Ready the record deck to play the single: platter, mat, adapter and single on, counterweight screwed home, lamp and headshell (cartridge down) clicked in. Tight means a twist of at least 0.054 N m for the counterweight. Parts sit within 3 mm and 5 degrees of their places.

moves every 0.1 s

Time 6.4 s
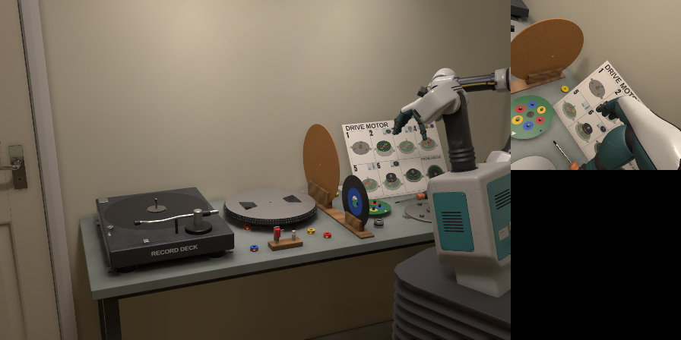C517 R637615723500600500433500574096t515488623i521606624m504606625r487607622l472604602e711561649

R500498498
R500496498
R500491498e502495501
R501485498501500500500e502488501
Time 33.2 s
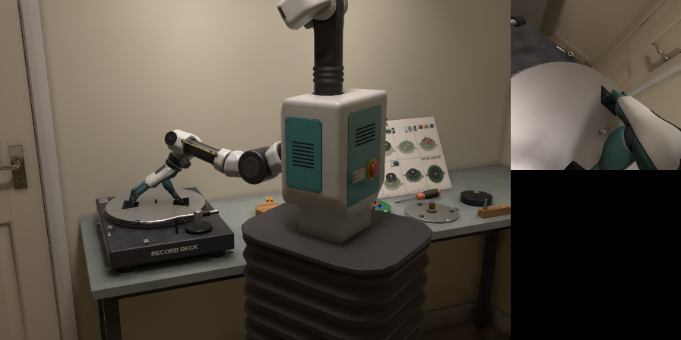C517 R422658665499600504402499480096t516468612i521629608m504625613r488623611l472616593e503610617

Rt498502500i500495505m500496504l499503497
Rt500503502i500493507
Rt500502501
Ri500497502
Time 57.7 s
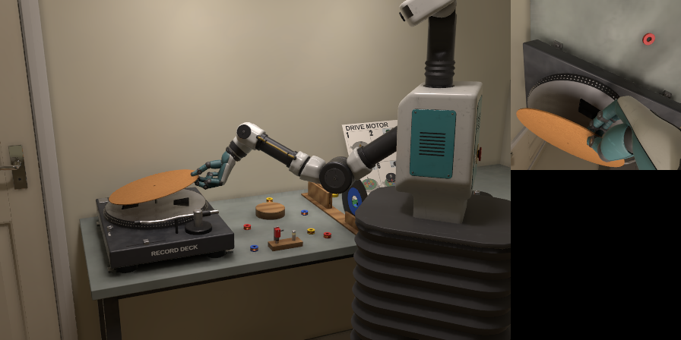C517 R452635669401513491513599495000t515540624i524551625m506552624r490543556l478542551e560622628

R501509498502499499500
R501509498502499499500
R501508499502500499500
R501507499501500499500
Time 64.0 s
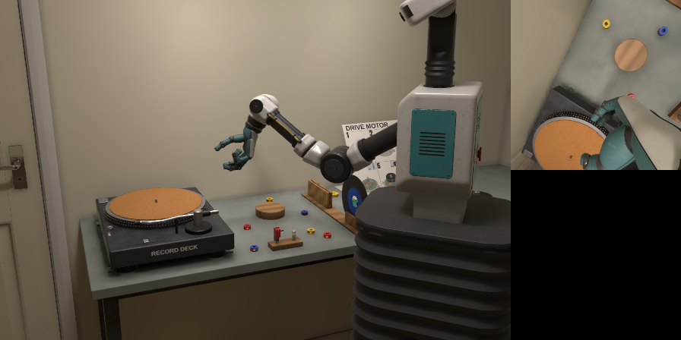C517 R475623691409540487537590523054t515512625i524581626m507581626r490540566l479539559e563618641

R531476542514492499500
R533474541514491498500
R534474539514491498500
R536473536514491497500
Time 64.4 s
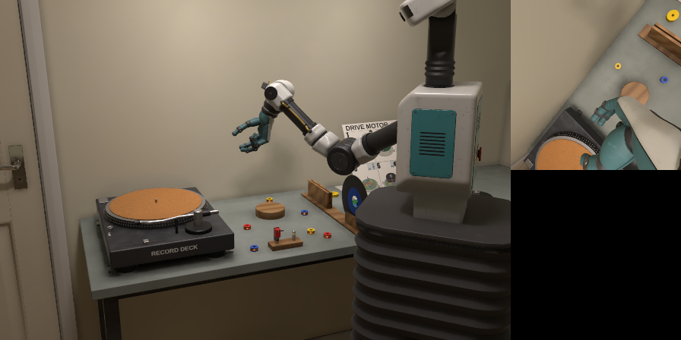C517 R489614709412545484534582545054t515512625i524581626m507581626r490540566l479539559e570615654

R537472534514492497500
R538470532514491496500
R539470530514491495500
R538477527514491494500
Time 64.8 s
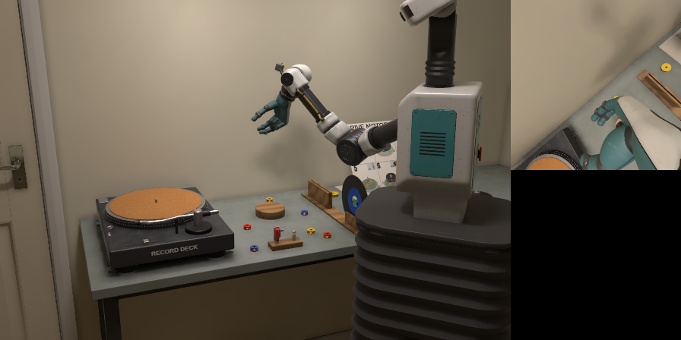C517 R505603722418554483532569565054t515512625i524581626m507581626r490540566l479539559e579611666

R536487524514490493500
R532506521513489491500
R527522518512489490500
R523535516512489490500
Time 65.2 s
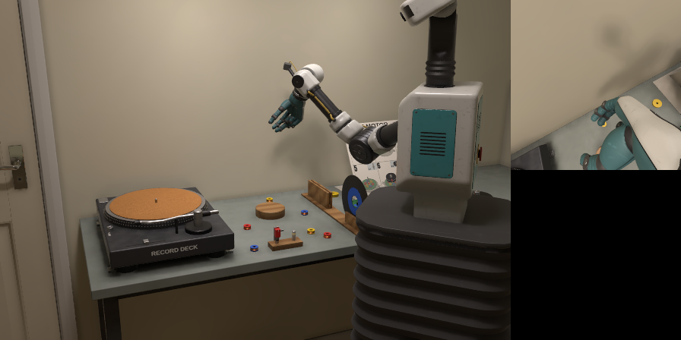C517 R519608731429568482528551581054t515512625i524581626m507581626r490540566l479539559e590611672

R522540514512489489500
R524541512511489488500
R525538511510489488500
R526537510510488488500
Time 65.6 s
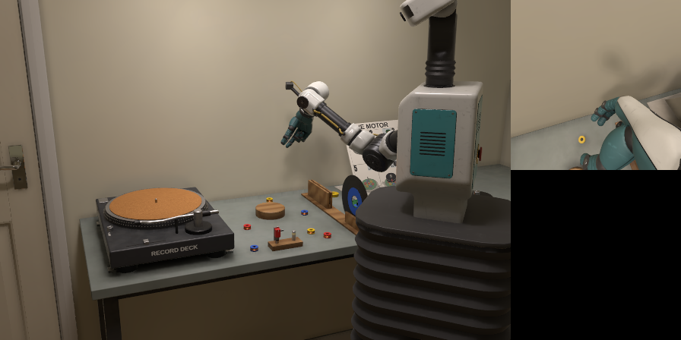C517 R529626737445581483521534592054t515512625i524581626m507581626r490540566l479539559e601617672

R526535510510488488500
R526533509510488488500
R528531509509488487500
R529530508509488487500
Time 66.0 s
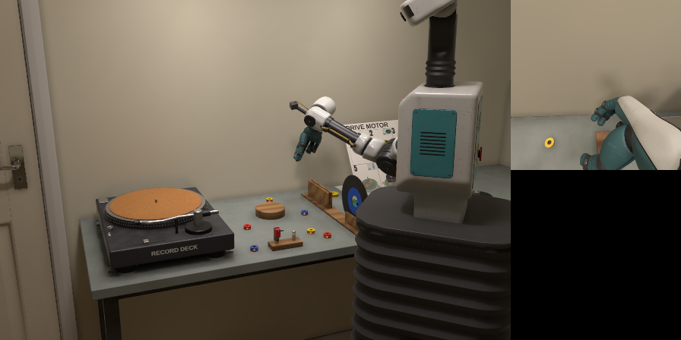C517 R541641742464592486508518598054t515512625i524581626m507581626r490540566l479539559e611621671

R528527507509488487500
R528526506508487487500
R529524506507487487500
R529523506507487487500
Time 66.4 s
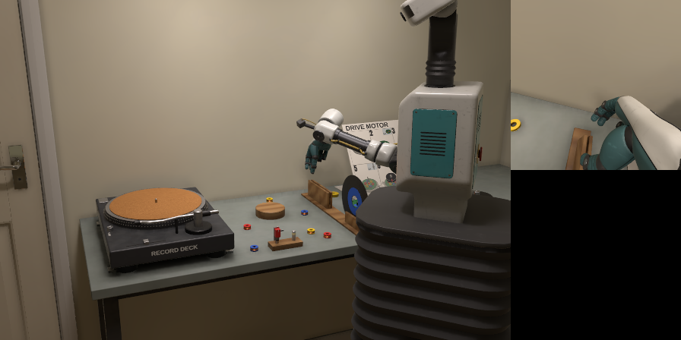C517 R554653745484598492491507599054t515512625i524581626m507581626r490540566l479539559e621623671

R529522506507487487500
R528520505507487487500
R528518504507487487500
R526516504506488488500
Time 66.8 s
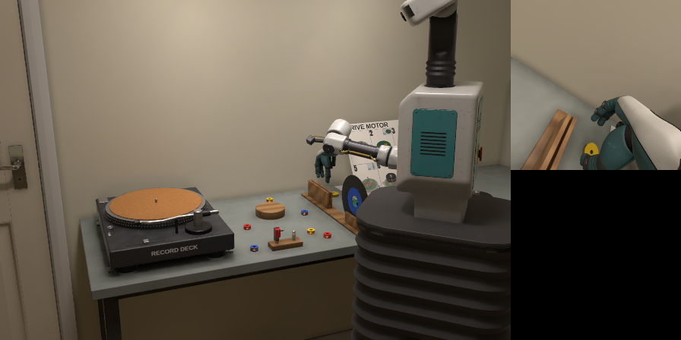C517 R567662748504600500473501596054t515512625i524581626m507581626r490540566l479539559e630623670

R524514504505489489500
R518509502504492492500
R511505501502495494500
R505501500501498497500
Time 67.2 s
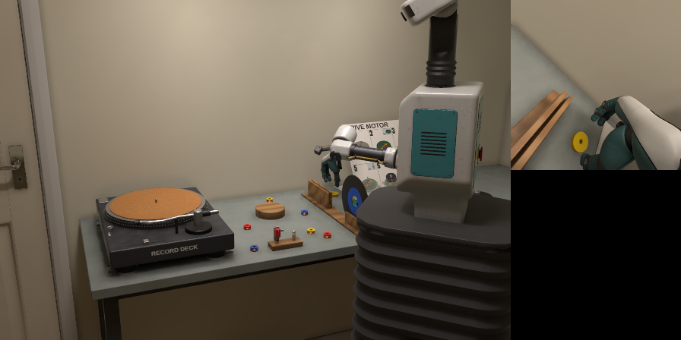C517 R574666750515599506463500593054t515512625i524581626m507581626r490540566l479539559e636622669

R501499499
hold
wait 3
R500501499
R501503499
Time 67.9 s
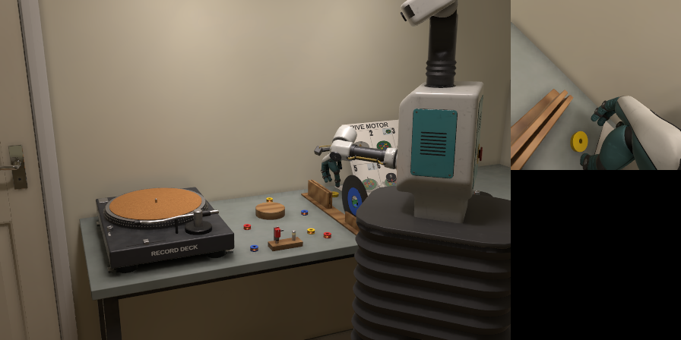C517 R574667750515599506463500593054t515512625i524581626m507581626r490540566l479539559e636623669

R502507499
R502511499
R502514499
R502514500
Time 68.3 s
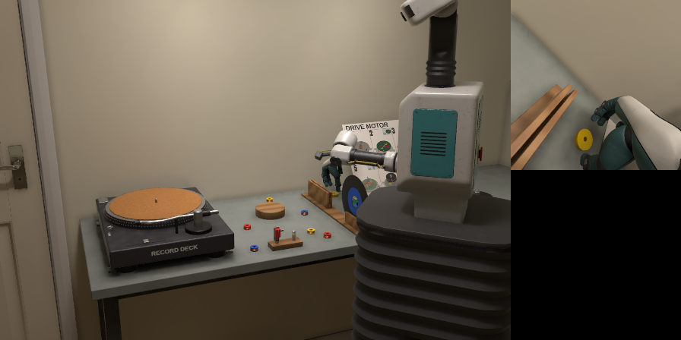C517 R575672750515599506463500593054t515512625i524581626m507581626r490540566l479539559e635625668

R502513500
R502511500
R502507499
R501503499
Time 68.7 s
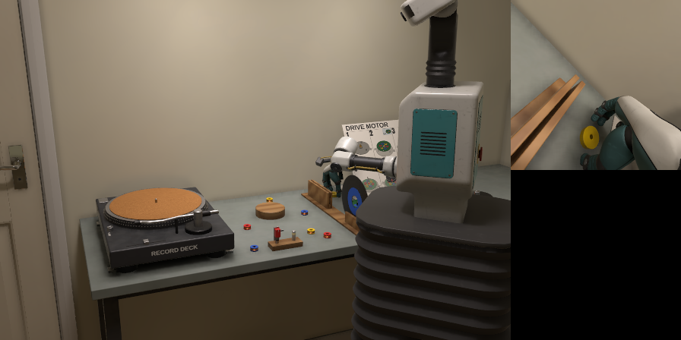C517 R575677750515599506463500593054t515512625i524581626m507581626r490540566l479539559e634627666

hold
R500499499
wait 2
Rt500506500i500495500m500494500
hold
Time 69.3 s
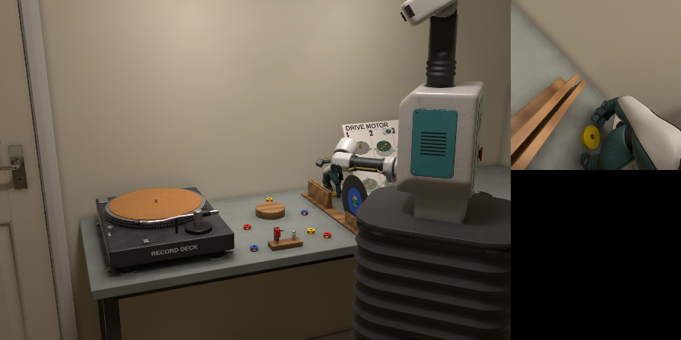C517 R575678750515599506463500593049t515515625i524580626m507579626r490540566l479539559e633627666

Rt500506500m500494500
Rt500505500i500494500m500494500
Rm500494500
Rt500504500i500494500m500494500
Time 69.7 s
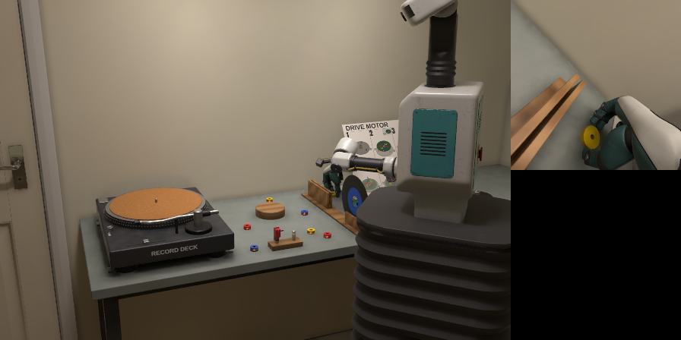C517 R575678751514599506463500593037t515520625i524574626m507571626r490540566l479539559e633627666

Rt500504500i500494500m500494500
Rt500505500i500494500m500494500
Rt500499500i500494500m500499500
Rt500499500i500493500m500500499
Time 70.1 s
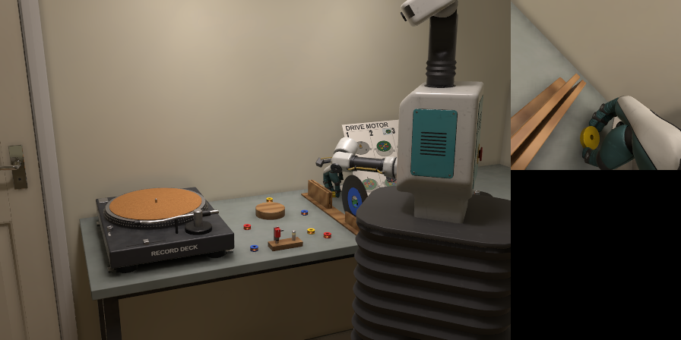C517 R575677751515599506463500593033t515520625i524569626m507569626r490540566l479539559e633627666

Ri500496500
Rt501512498i499496499m499493498r500500499l500500499
Rt502521495i499493497m499490497r500500497l501500497
Rt503527493i498490497m499488496
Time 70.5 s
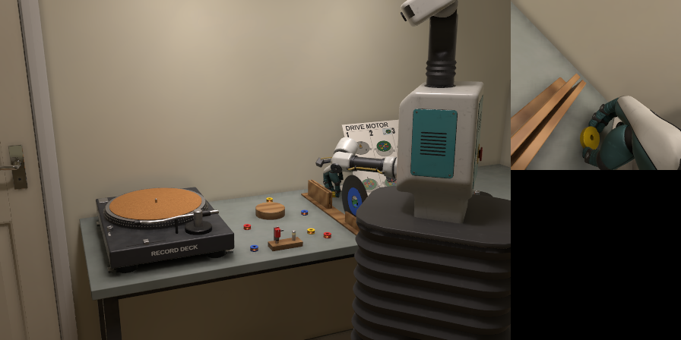C517 R575678750515599506463500593030t515522625i524568626m506567625r490540564l479539558e633627666

Rt502525493i499489497r500500497
Rt502523494m500488496r500500497l501500497
hold
Rr500500497
Ri498489497r500500497l500500498
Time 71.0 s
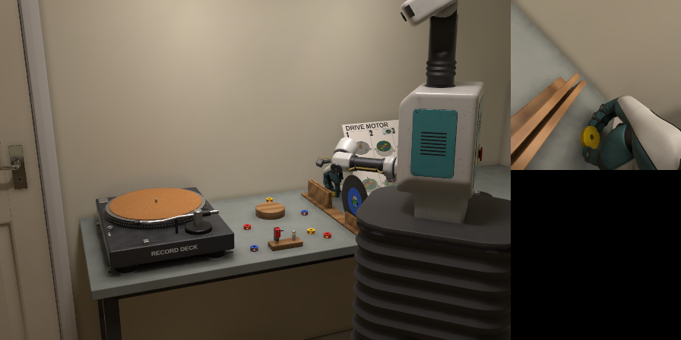C517 R576678750515599506463500593030t515523624i524567626m506567625r491540561l480539554e633627666

R500498499
R500497499
R500493499t501523494r499501498l500501499
R500489498
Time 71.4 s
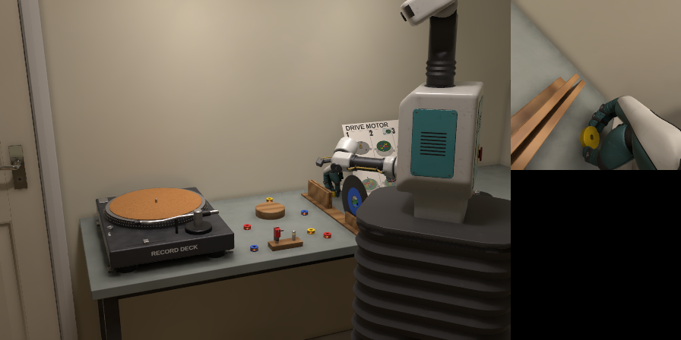C517 R576677750515599506463500593030t515523624i524567626m506567626r491540558l479539553e634626666

R499482498500499500500t501517496i499492498m500491497l500501499
R499476498r500501499l500501499
R496468498500496500500
R493462495500493500500r500502499l500501499
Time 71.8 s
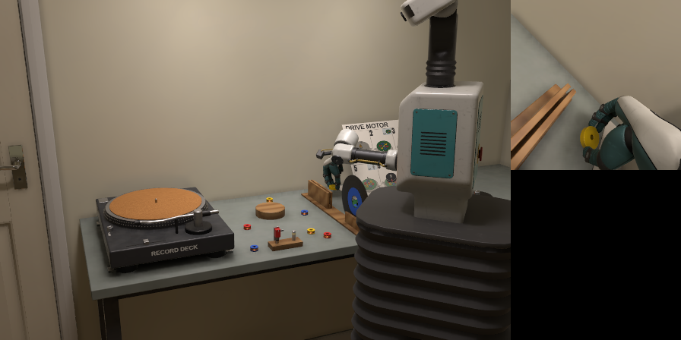C517 R575668750515599506461500592030t515522624i524568626m507567626r490541557l478541551e637622669

R488457492500489500500
R484455490500485501500
R481455488500482501500t501519495m499490496
R479457487500480500500t502521495i498490498m499489496
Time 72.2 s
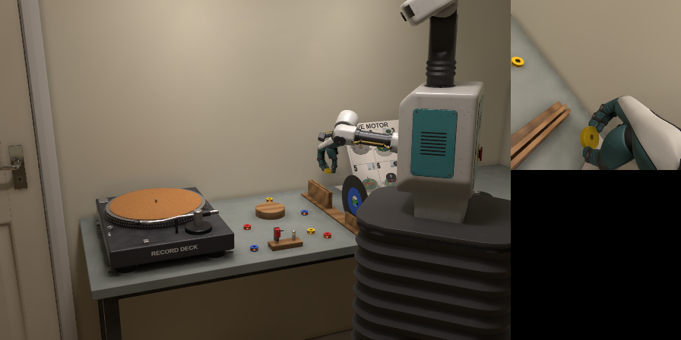C517 R569650747512599509443499582030t515522624i524568626m507567626r490542556l478541551e643611676

R478459487500480500500t502522494i498490497m499488495
R479463488500480501500t502523494i498489497
R480467489500481501500
R483473490500484500500t502521494i499490497m500489496
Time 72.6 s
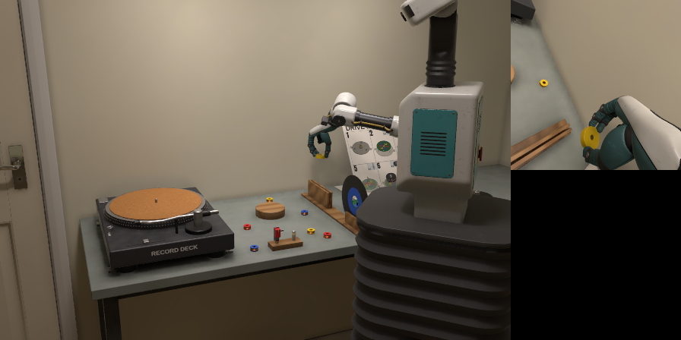C517 R560635742509599513422499562029t515522624i524567626m506567625r490543556l478541551e643603680

R487481491500488500500t501516496i499493498m500491497
R491488494500492500500t501517496
R495493497500495501500
R498496498
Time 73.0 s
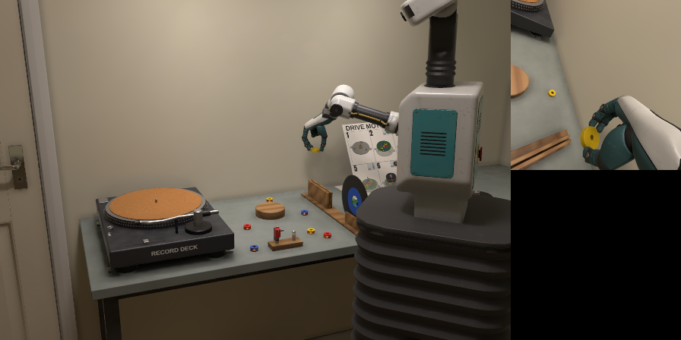C517 R555630740507599514414499551030t515522624i524567625m506567625r490543556l478541551e640603681

hold
hold
B501500501
B505503508
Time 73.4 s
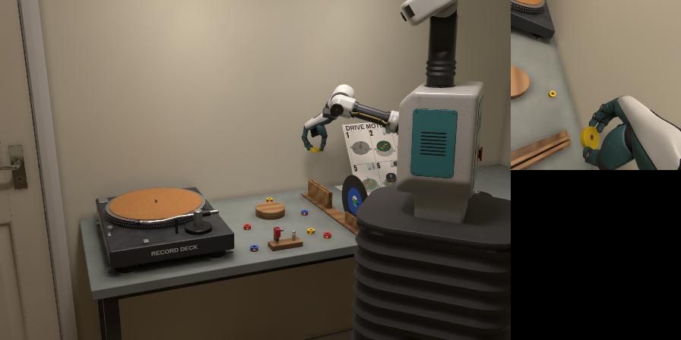C517 R555630740506599514414498551030t515522624i524567625m506567625r490543556l478541551e640602681

B512508520
B520513535
B528519548
B535523559
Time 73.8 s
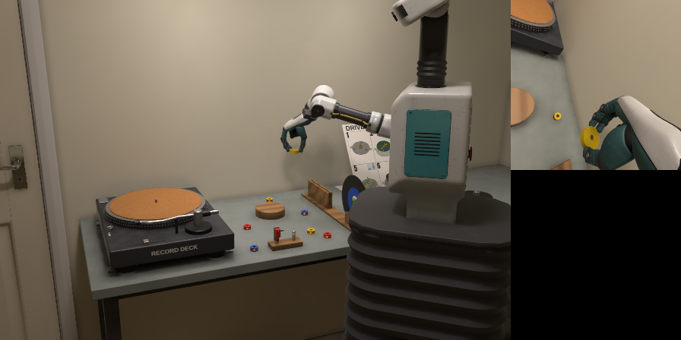C517 R530630732505599515409498542030t515522624i524567625m506567625r490543556l478541551e618603682

B539526566
B541529572
B541530572
B540529571
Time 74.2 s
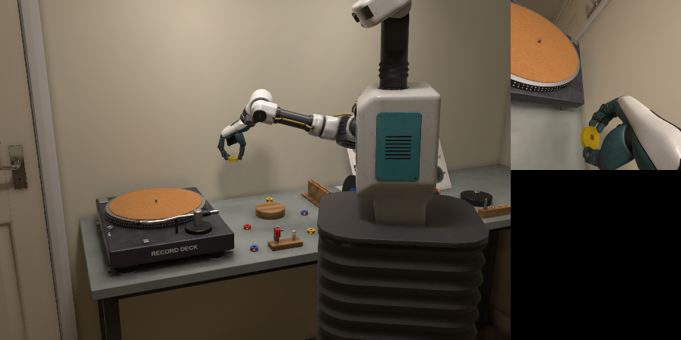C517 R474630708502599515403499522030t515522624i524567625m506567625r490543556l478541551e573602678

B538526567
B533522558
B528519547
B521514535
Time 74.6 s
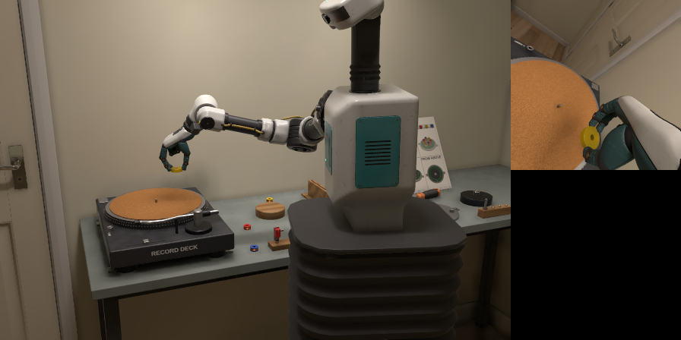C517 R432630678500599516400499504030t515522624i524567625m506567625r490543556l478541551e536601667

B512508521
hold
hold
hold
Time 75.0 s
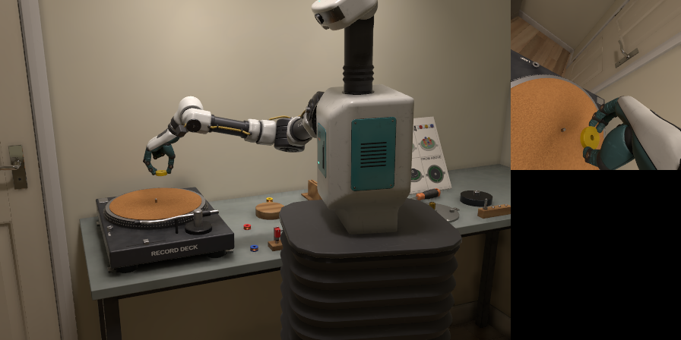C517 R425630671499599516400499501030t515522624i524567625m506567625r490543556l478541551e529601664

hold
hold
hold
hold
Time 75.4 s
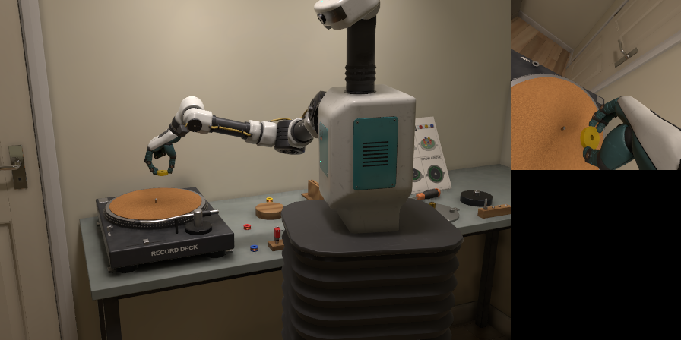C517 R425630671499599515400498501030t515522624i524567625m506567625r490543556l478541551e528602664

hold
hold
R500497497500498500500
R497498494501496501500
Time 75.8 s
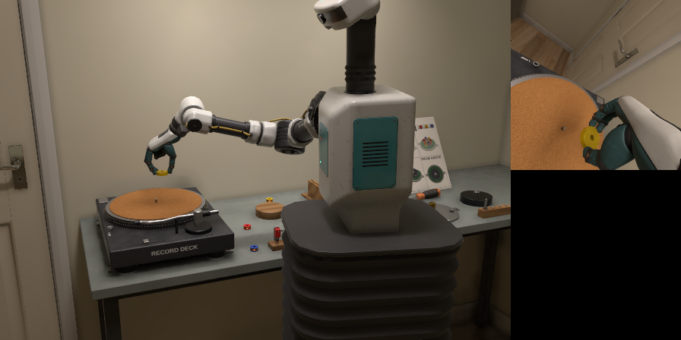C517 R425630671498599515400498500030t515522624i524567625m506567625r490543556l478541551e528602664

R494505491501492502500
R493514488501489502500
R493524488501489501500
R493529489501490501500
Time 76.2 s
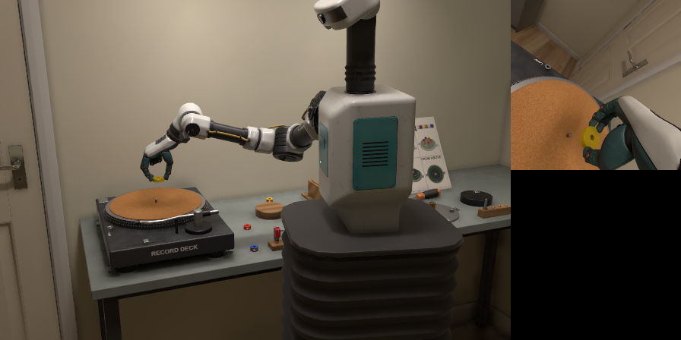C517 R422636667494598516401497486030t515522624i524567625m506567625r490543556l478541551e526608660

R495525492500493501500
R498516496500496501500
R501507498
hold
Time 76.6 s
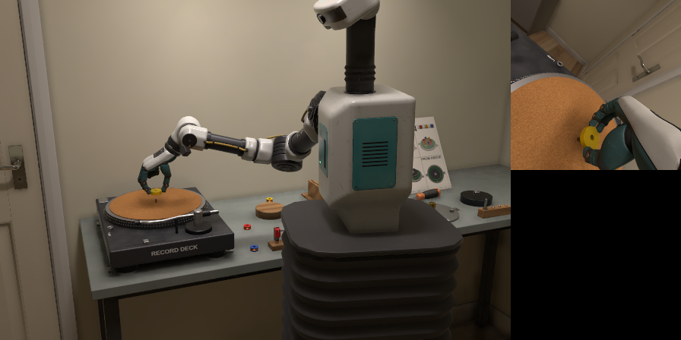C517 R420644666492598516402496479030t515522624i524567625m506567625r490543556l478541551e526613657

Rt500517496
hold
hold
R500498499
